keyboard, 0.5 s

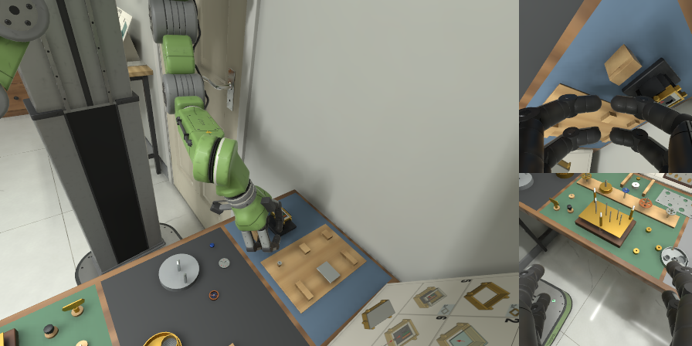R -560 388 186, 62 74 -27, -35 -5 -94, 126, tips 18 -74 147, 18 74 147, -18 74 147, -18 -74 147. L 87 482 391, 51 86 10, 19 -22 96, 8, tips 18 12 131, 18 -12 130, -18 -12 131, -18 12 130. Base. Camera 527, 7 61 79, 99 -12 0

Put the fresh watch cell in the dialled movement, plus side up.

L> d3 s24 k27 q33 j3
